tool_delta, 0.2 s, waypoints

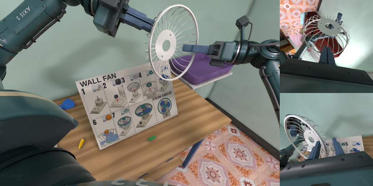R 157 168 416, -91 8 41, 41 37 83, 40. L 25 84 343, 92 35 -17, 39 -73 56, 1. Base. Head 34 41. Camera 546, 0 66 75, 100 0 0

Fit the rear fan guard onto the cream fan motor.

R501500507500500500500 L500500500500500500499 B500500500
